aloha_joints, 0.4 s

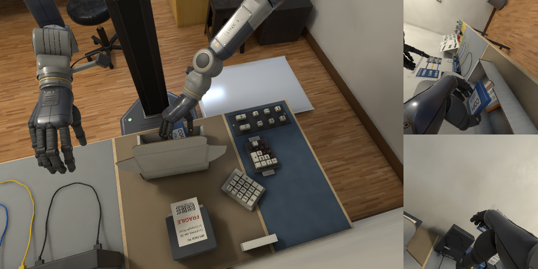R joints 35 7 -48 117 -19 -53 22, 541 -167 288, 57 -5 -82, 82 -6 57, 92, tips 15 -7 124, 21 100 125, 4 100 125, -12 101 122, -27 99 105. L joints 41 77 -134 98 -19 -15 52, 462 66 103, 54 -1 -84, -7 100 -6, 49, tips 15 -15 124, 21 -80 126, 4 -77 126, -12 -71 122, -27 -73 109. Torso joints 700. Base. Camera 812 35 768, -45 13 -88, 26 97 2
[0.707, 1.338, -2.336, 1.707, -0.327, -0.265, 0.914, 0.51, 0.015, -0.015, 0.124, 0.021, -0.080, 0.126, 0.004, -0.077, 0.126, -0.012, -0.071, 0.122, -0.027, -0.073, 0.109, 0.606, 0.121, -0.837, 2.036, -0.331, -0.922, 0.385, 0.96, 0.015, -0.007, 0.124, 0.021, 0.100, 0.125, 0.004, 0.100, 0.125, -0.012, 0.101, 0.122, -0.027, 0.099, 0.105, 0.700, 0.000, 0.000, 0.000]

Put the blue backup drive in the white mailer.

[0.641, 1.310, -2.303, 1.613, -0.355, -0.136, 0.886, 0.35, 0.017, -0.038, 0.120, 0.021, -0.064, 0.123, 0.005, -0.070, 0.124, -0.012, -0.071, 0.122, -0.027, -0.073, 0.109, 0.606, 0.120, -0.838, 2.038, -0.332, -0.922, 0.384, 0.96, 0.015, -0.007, 0.124, 0.021, 0.101, 0.125, 0.004, 0.101, 0.125, -0.012, 0.101, 0.122, -0.028, 0.101, 0.105, 0.700, 0.000, 0.000, 0.000]
